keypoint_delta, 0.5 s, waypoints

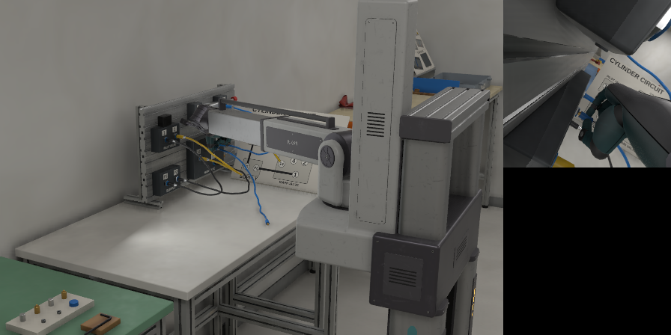R -126 668 2617, -2 95 32, 48 -27 84, 0, tips 17 38 104, 19 57 104, 7 33 70, -8 29 64, -17 31 56. Base. Camera 809, 0 27 96, 100 0 0

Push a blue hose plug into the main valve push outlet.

R493500502498501497502498504t505519483i505482487m500500499r499500499l500500500 B500500500
